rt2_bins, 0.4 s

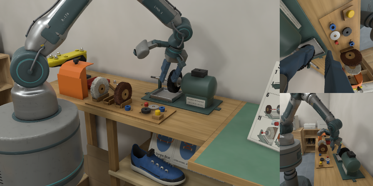R 544 -191 132, 6 41 -91, -81 55 19, 37. Base. Camera -480 -954 569, 70 62 -37, 65 -76 -3

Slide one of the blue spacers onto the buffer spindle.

0 101 120 105 159 99 206 149 128 128 128
